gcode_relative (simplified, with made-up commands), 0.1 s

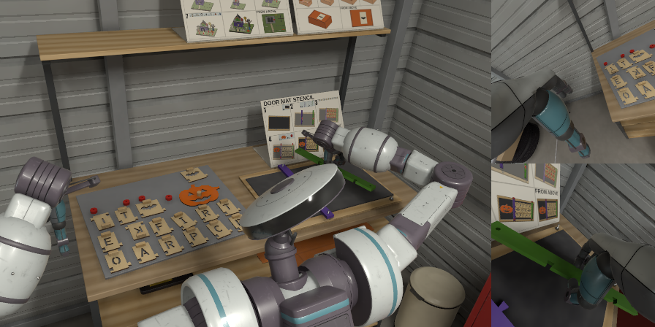R 706 -589 89, 1 -5 -100, 29 -95 5, 13, tips 25 35 133, 26 81 135, 9 56 78. L 455 476 304, 0 1 -100, -97 -26 0, 119, tips 21 14 152, 30 -130 154, 6 -130 154. Base. Camera -449 439 1021, 75 -40 -53, -44 -90 6

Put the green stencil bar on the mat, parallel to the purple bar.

T1 G91 G1 X-0.8 Y-23.5 Z0.3 A0.0 B0.0 C-2.6 S0.0
